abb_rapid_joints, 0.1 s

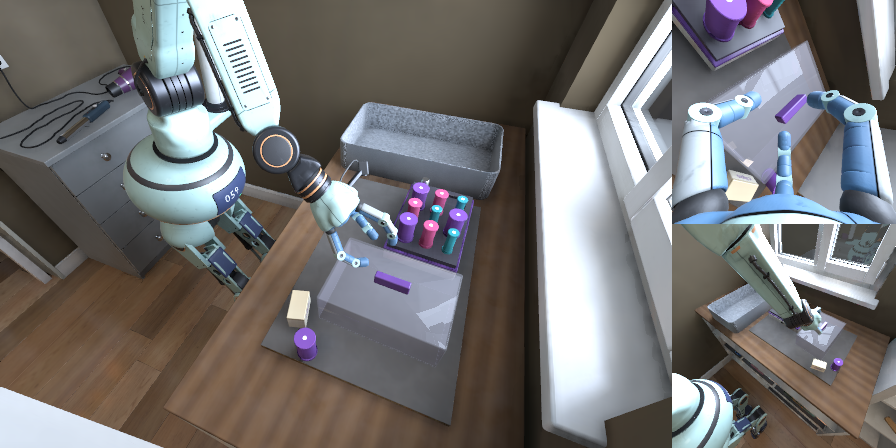R joints 25 22 120 118 25 -77, 536 -168 163, 71 3 -70, 38 -86 34, 60, tips 0 -38 147, 33 19 147, -33 19 146. Torso joints 268. Base. Camera 613 -547 638, -26 62 -74, 93 37 -1
MoveAbsJ [25.1,21.9,120.2,118.1,24.8,-76.7], vmax, fine, tool0;
g_MoveTo 59.5;
Set_thumb [0.0,-37.6,146.9];
Set_index [32.6,19.1,146.7];
Set_middle [-32.6,19.3,146.4];
Set_torso [267.8];
Set_base [0.0,0.0,0.0];

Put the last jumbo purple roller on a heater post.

MoveAbsJ [29.4,23.2,120.8,123.6,25.1,-80.6], vmax, fine, tool0;
Set_thumb [0.0,-38.2,146.5];
Set_index [33.0,19.1,146.6];
Set_middle [-33.2,19.8,146.3];
